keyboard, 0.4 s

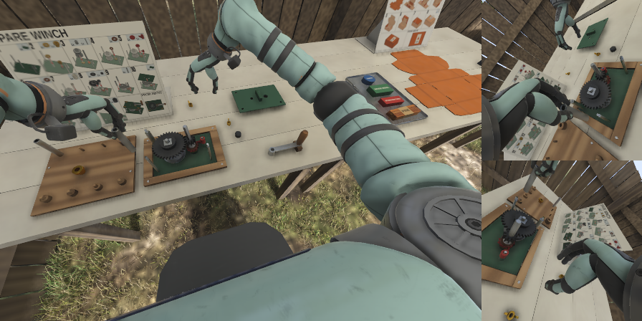R -98 327 439, 0 100 0, -100 0 6, 44, tips 13 11 105, 20 68 105, 5 68 105. L -276 296 241, 0 100 0, -15 0 -99, 9, tips 12 -29 105, 20 -50 106, 5 -51 106. Base. Camera 499, 3 87 50, 100 -4 0

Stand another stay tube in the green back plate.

L> d18 f5 s5 x9
